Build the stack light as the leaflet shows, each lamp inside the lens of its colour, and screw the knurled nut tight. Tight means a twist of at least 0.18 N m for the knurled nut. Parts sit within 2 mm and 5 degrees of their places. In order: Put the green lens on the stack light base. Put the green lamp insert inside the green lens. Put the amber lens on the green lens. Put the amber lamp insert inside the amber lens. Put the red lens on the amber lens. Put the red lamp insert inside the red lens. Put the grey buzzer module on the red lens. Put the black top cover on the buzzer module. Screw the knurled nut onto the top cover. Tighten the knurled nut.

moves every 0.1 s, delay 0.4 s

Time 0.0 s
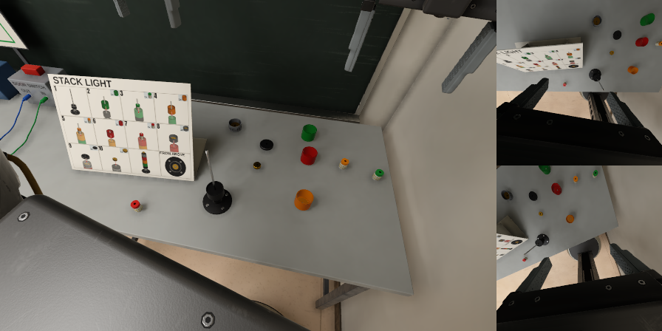C553 R549544322500600500592500461110e567464252 L452546373500600500592500460110e416480321 E524553

hold
E509498
E531492
E564484
E597476
E623470
E637466
E639466
E627468
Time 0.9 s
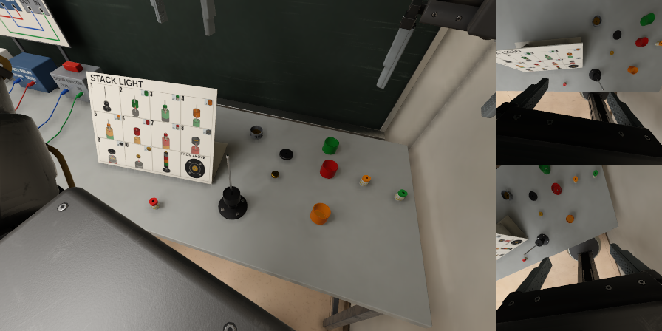C549 R567545308500600500581500441110e570465236 L484547379500600500581500441110e437481337 E537550

E602475
E568483
hold
hold
hold
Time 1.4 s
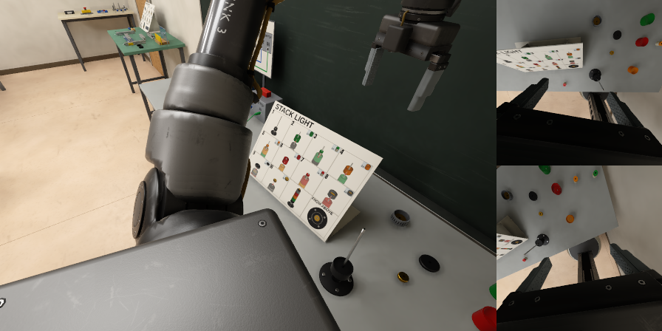C540 R601548245500600500524500403110e556469188 L583551353501600500524500403110e520485350 E577540

hold
hold
hold
hold
B500500502
B500500506
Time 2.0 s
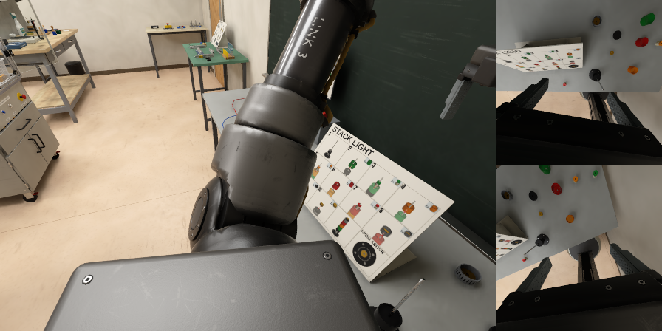C538 R602549232500600500512500401110e551469182 L598551342501600500512500401110e535485347 E584538

B500500513
B500500520
L499500501 B500500527
B500500532
L499500501 B500500538
B500500543
R499500501 B500500549
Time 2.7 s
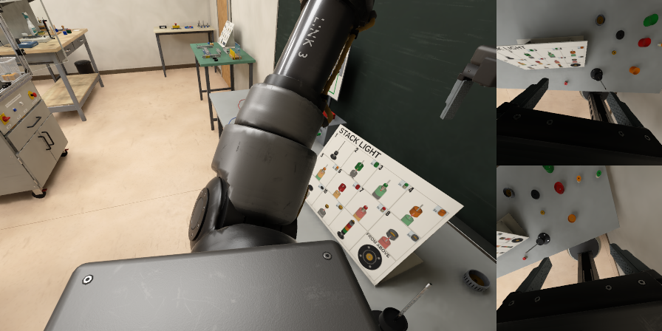C538 R602549233500600500512500401110e551469183 L598551342500600500512500401110e534485348 E584538

L499500501 B500500554
B500500559
B500500564
L499499500 B500500569
B500500572
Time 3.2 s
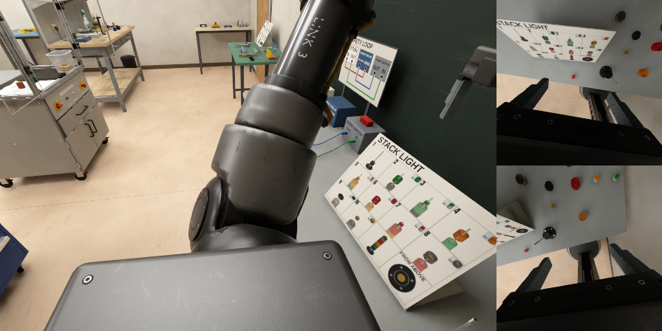C538 R602549233500600500512500401110e552469183 L598551342500600500512500401110e532485348 E584538

B500500574
L499500500 B500500577
R500499500 B500500579
B500500582
B500500584
